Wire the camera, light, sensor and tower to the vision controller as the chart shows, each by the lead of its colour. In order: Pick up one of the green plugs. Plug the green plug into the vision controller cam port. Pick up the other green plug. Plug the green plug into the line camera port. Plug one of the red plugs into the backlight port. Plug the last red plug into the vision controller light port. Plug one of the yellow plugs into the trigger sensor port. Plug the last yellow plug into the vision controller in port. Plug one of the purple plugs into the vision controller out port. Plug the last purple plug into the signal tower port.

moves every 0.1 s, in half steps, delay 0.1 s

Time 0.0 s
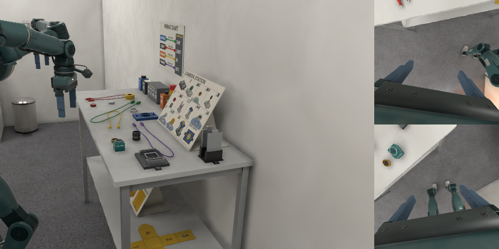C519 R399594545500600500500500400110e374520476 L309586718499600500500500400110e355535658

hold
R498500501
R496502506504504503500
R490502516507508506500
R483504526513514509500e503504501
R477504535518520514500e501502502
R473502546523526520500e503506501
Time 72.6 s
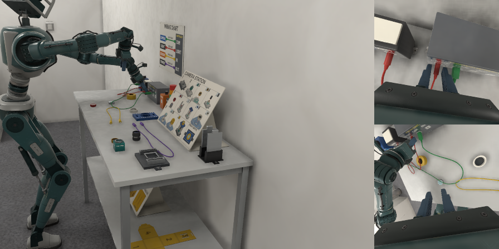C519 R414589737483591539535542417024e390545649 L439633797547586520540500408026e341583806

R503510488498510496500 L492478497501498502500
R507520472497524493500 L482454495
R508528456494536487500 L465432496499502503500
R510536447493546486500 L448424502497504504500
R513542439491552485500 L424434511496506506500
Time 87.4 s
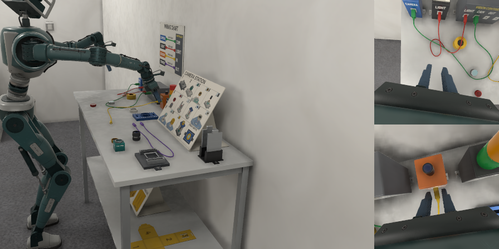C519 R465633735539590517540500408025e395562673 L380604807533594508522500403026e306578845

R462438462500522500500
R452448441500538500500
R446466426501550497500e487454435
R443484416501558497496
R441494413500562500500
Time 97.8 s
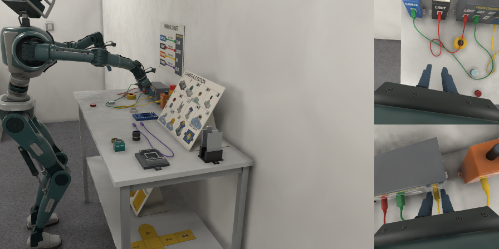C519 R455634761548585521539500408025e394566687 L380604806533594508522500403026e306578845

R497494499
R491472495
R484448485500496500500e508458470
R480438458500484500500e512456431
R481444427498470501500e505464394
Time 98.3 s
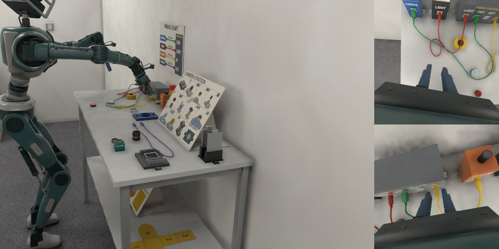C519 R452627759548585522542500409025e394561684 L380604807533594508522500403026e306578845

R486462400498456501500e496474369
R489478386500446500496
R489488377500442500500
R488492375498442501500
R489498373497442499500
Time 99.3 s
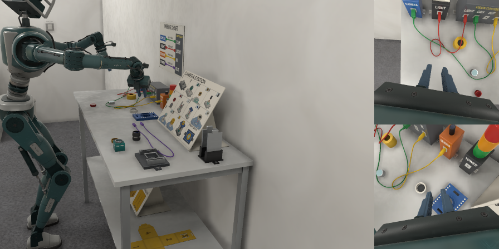C519 R445619698509586550598500483021e381561628 L380604806533594508522500403026e306578845

R487518378497444499500
R489522388497450499500
R491528400498456501500
R492534417498462501500
R494534435499470498500
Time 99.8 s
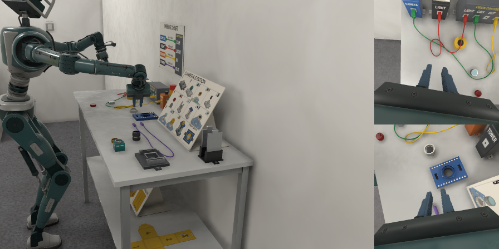C519 R442624668486586548596500528021e378564623 L380604806533594508522500403026e306578845

R496530449499476498500
R496522462497484499500
R498516477498490501500
R499508487500494500500
hold
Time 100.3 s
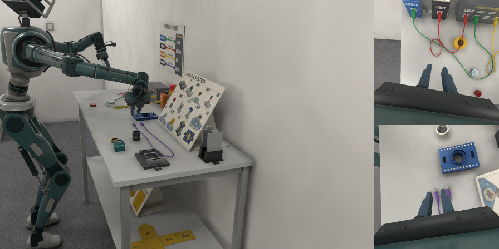C519 R440630657478586545590500544021e379567626 L380604807533594508522500403026e306578845

hold
R500504500
R497524495e498502501
R494546492e502508504
R495552494
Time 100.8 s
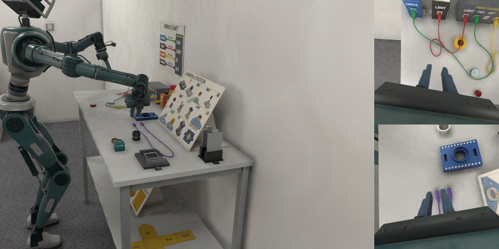C519 R440634656478586545590500544021e379567626 L380604807533594508522500403026e306578845

R494548496
R497536499
R500526500
hold
R500504500
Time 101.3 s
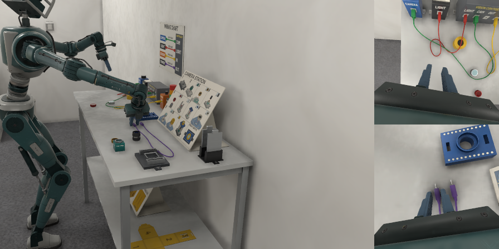C519 R439643656478586545590500544021e380571628 L380604806533594508522500403026e306578845

hold
R499500498498502501478
hold
R500500500500500500500
hold
hold
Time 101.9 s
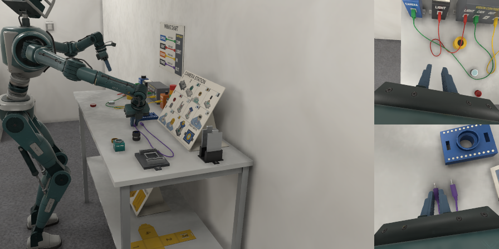C519 R439644656478587545590500544012e380571628 L380604806533594508522500403026e306578845

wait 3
R504472503500502500500
R510444507500506500500
R526422519500518500500
R542416533500530500500
R558408544500540500500
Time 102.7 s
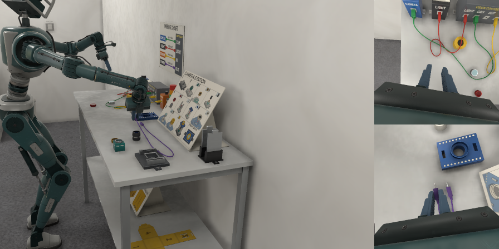C519 R442634657481587546592500538011e380568627 L380604806533594508522500403026e306578845

R567404548500546500500e516464519
R570402551503548501500e517462527
R570402551503548501500e521462536
R568404552500548500500e523460540
R563406554500546500500
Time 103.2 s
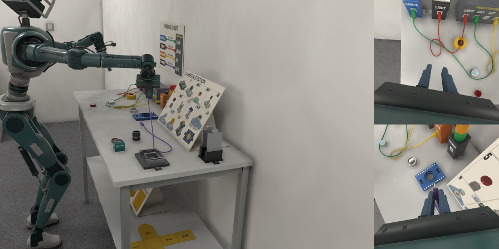C519 R459609670501586550600500498011e384559633 L380604806533594508522500403026e306578845

R541416574500536500500
R512430592500524500500
R487440605500512500500
R474448609502506499500e504468518
R471452613
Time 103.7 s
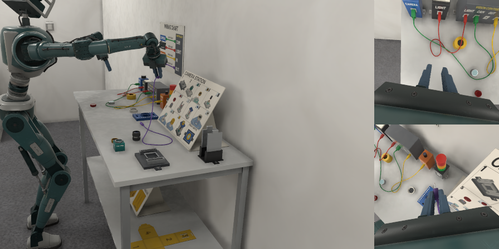C519 R467588691515587547595500470011e388550642 L380604806533594508522500403026e306578845

R469452612500502500500
R458452608
R444450597
R424448578501498502500e492468502
R405450562501496502500e487466486
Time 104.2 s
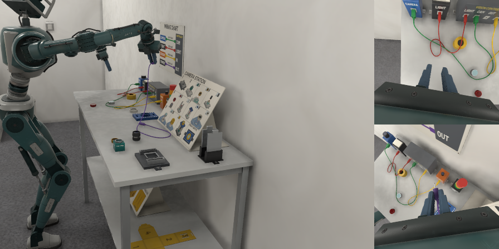C519 R457575720516587547595499468011e390542649 L380604807533594508522500403026e306578845

R397450553501494502500e485470483
R395450549500494500500e486470489
R395450549501494502500e488470497
R394450552501494502500e490468507
R394450552501494502500e492464515
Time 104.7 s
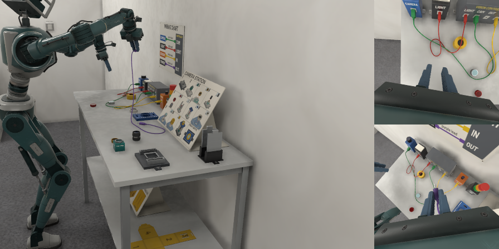C519 R431561735515586548596500472011e386534646 L380604806533594508522500403026e306578845

R396450551500494500500
R396452551498494501500
R405462551
R450508550501512502500
R502558547503530501500e504492531
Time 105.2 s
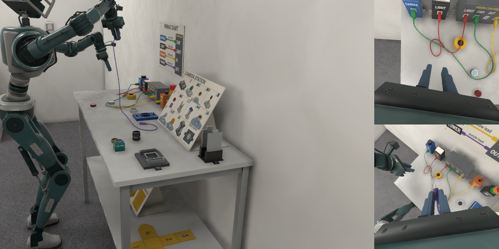C519 R404549749512587548597500476011e384524653 L380604806533594508522500403026e306578845

R543592540503538501500
R559602532502540499500
R566608529502542499500
R568606528502542499500e518522547
R568606528502542499500e517524554
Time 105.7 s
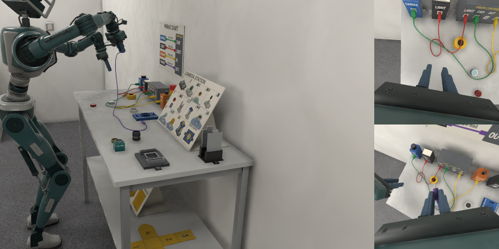C519 R412571759527586542584500446011e387526662 L380604806533594508522500403026e306578845

R568606528501542497500e516530563
R565604525501540497500e514536564
R561596522502536499500
R553584519502532499500
R547574516502530499500
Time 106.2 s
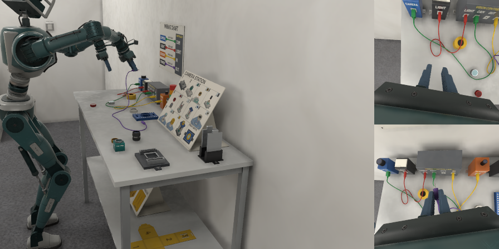C519 R429598766542586530559500419011e391535678 L380604807533594508522500403026e306578845

R540560514502524499500
R532550512499520498500
R523536507499514498500
R515526504500510500500
R510512502e497500512
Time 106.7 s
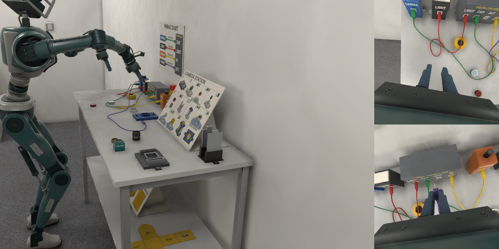C519 R438613770548585521541500409011e392544689 L380604807533594508522500403026e306578845

R503504501e498496505
hold
hold
R506526499
R511552499500502500500
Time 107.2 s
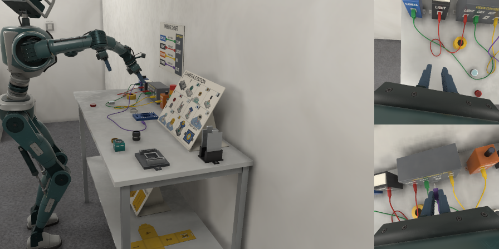C519 R439614770548585521539500408011e392545690 L380604806533594508522500403026e306578845

R514570498
R515568499
R515560499
R516546501e497526517
R517526503
